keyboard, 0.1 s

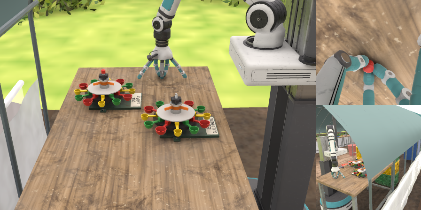R 15 707 1685, 0 100 0, -3 0 100, 11, tips 0 -13 145, 106 -34 135, 8 11 145, -8 12 146, -106 -34 135. Base. Camera 722, 0 46 89, 100 1 0

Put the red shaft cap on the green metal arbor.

> d1 r4 s8 q1 x11 index -1 0 1 little 2 1 1
